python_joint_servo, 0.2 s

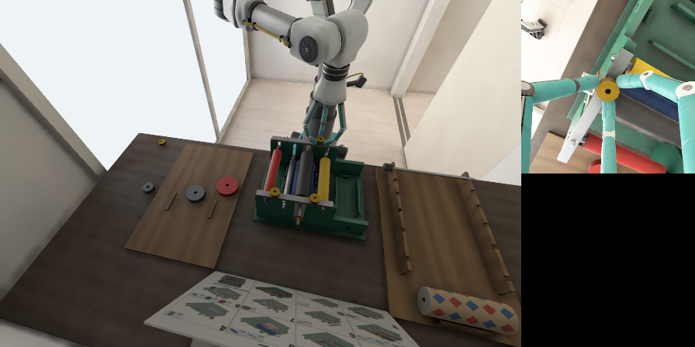R joints 98 5 -93 72 -85 89 -128, 540 133 149, 0 0 -100, 97 26 0, 21, tips 0 -17 199, 15 8 199, -14 9 199. Torso joints 311. Base. Camera 1083 241 644, -54 -32 -77, -47 88 -4
arm.servo_j([1.716, 0.094, -1.628, 1.257, -1.484, 1.547, -2.242])
arm.gripper.move(0.021)
arm.move_thumb(0.000, -0.017, 0.199)
arm.move_index(0.015, 0.008, 0.199)
arm.move_middle(-0.014, 0.009, 0.199)
torso.move(0.311)
base.move(0.000, 0.000, 0.000)

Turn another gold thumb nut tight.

arm.servo_j([1.722, 0.093, -1.638, 1.258, -1.474, 1.538, -1.617])
arm.gripper.move(0.005)
arm.move_thumb(0.000, -0.006, 0.195)
arm.move_index(-0.001, 0.000, 0.193)
arm.move_middle(0.001, -0.002, 0.193)
